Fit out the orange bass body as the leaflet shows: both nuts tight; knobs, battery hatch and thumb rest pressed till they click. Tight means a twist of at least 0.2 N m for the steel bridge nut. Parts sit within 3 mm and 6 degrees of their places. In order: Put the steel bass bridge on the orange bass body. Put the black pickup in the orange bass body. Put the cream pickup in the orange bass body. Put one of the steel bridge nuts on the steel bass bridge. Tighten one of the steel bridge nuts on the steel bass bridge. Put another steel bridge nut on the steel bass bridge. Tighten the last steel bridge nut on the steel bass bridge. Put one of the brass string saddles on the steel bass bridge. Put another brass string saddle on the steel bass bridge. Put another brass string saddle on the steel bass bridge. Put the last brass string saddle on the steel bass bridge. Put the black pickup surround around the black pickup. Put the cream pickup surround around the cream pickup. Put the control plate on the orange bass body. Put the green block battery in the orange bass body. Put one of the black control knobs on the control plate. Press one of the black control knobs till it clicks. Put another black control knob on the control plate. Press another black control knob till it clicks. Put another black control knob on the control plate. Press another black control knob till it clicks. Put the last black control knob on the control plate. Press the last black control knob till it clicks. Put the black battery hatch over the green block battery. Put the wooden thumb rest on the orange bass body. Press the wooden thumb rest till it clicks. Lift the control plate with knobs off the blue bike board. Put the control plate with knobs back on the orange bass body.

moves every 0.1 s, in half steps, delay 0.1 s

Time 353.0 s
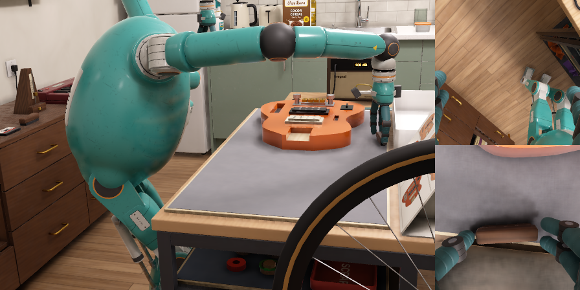C517 R607609616500600503508497600068t500457646i512542647m488542647e535541594 L489569809500600500548500412126t500575645i512426647m488426647e414507808

Rt500505500i500495500m500495500
Rt500500499i500495500m500495500
Rt500502500i500499500m500499500
Rt500508499i500495499m500496499
Rt500514499i500493499m500493499
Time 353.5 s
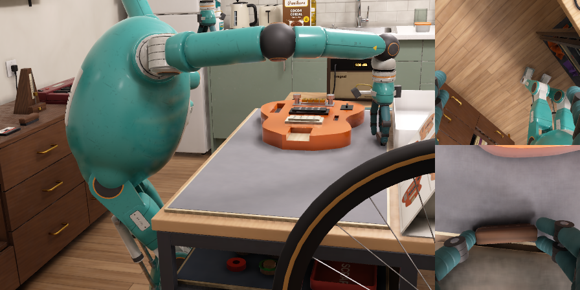C517 R607609616500600503508497600064t500457645i512539647m488539647e535541594 L489569809500600500548500412126t500575645i512426647m488426647e414507808

Rt500515498i500490499m500490499
Rt500515498i500489499m500489499
Ri500488499m500488499
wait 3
R500496500
R497482505
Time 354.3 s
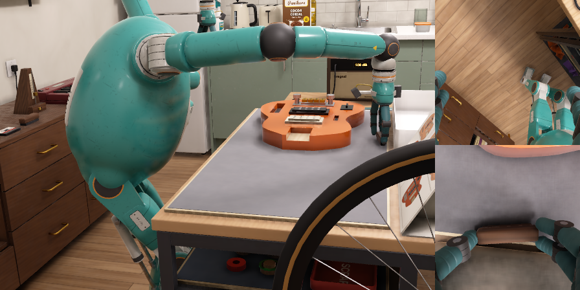C517 R607609616500600503508497600061t500460645i512539647m488539647e535540594 L489569809500600500548500412126t500575645i512426647m488426647e414507808

R490464510500502498500
R469450527496506493500
R446444544493512485500e460446453
R431448559492518479500e458444456
